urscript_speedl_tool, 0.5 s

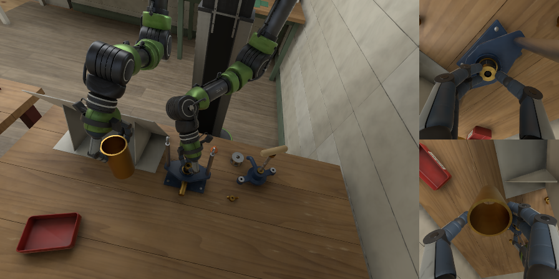R -199 493 325, 0 100 0, 39 0 92, 61, tips 0 -40 145, 12 38 146, -12 39 147. L 14 642 369, 0 100 0, 52 0 -86, 21, tips 0 19 145, 12 -20 146, -12 -18 146. Base. Camera 742, 11 79 61, 99 -14 0

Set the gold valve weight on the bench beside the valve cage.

speedl(in_tool([0.000, 0.000, 0.000, 0.00, 0.00, 0.00]), a=5) # right
rq_move(162) # right
set_thumb([0.000, 0.000, 0.000]) # right
set_index([0.000, 0.000, 0.000]) # right
set_middle([0.000, 0.000, 0.000]) # right
speedl(in_tool([0.095, -0.083, 0.003, 0.00, 0.00, 0.00]), a=5) # left
rq_move(242) # left
set_thumb([0.000, 0.000, 0.000]) # left
set_index([0.000, 0.002, -0.001]) # left
set_middle([0.000, 0.000, 0.000]) # left
set_base([0.000, 0.000, 0.000])
